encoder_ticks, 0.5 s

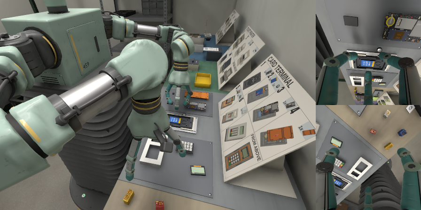R joints 89 56 -83 120 -127 118 14, 420 -269 136, 0 0 -100, -98 -17 0, 142, tips 0 -82 147, 71 41 147, -71 41 147. L joints 76 33 -81 114 -127 96 85, 439 60 60, 0 -26 -96, 81 56 -15, 59, tips 0 37 147, 33 -19 146, -32 -19 147. Torso joints 322. Base. Camera 517 -521 486, -23 77 -60, 97 26 -3
3063,2689,1108,3418,603,3390,2212,142,0,-82,147,71,41,147,-71,41,147,2913,2422,1122,3341,604,3145,3020,59,0,37,147,33,-19,146,-32,-19,147,322,0,0,2048

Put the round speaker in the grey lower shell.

3063,2689,1108,3418,603,3390,2212,142,0,-82,147,71,41,147,-71,41,147,2783,2415,1261,3310,573,3132,3434,59,0,37,147,33,-19,147,-32,-19,147,322,0,0,2048
